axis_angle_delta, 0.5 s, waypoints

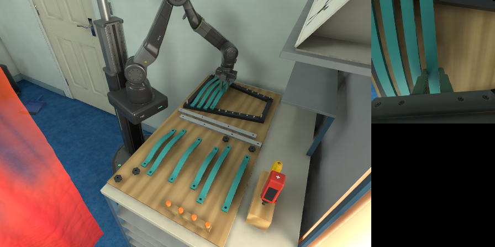R 409 348 71, 0 0 -100, 95 30 0, 21. Base. Camera 1010 -538 745, -53 52 -67, 69 72 1

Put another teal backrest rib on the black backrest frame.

position: 0.1 0.0 -0.8; rotation: 0.98 0.15 0.09 0.1; gripper: 0.0
base: 0.0 0.0 0.0
